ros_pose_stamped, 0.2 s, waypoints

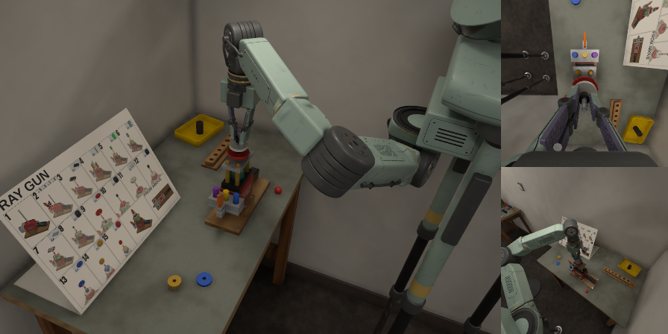R 625 115 1025, -1 0 -100, 100 8 -1, 16. Base. Camera 244 870 1571, 33 -72 -61, -89 -45 6
pose: {position: {x: 0.6250, y: 0.1148, z: 1.0255}, orientation: {x: -0.678, y: -0.735, z: 0.002, w: 0.002}}
gripper: {position: 0.0163}
base: {forward: 0.0000, left: 0.0000, turn_left: 0.000}

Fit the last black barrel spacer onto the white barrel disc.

pose: {position: {x: 0.6250, y: 0.1148, z: 1.0165}, orientation: {x: -0.678, y: -0.735, z: 0.001, w: 0.002}}
gripper: {position: 0.0275}
base: {forward: 0.0001, left: 0.0000, turn_left: 0.000}
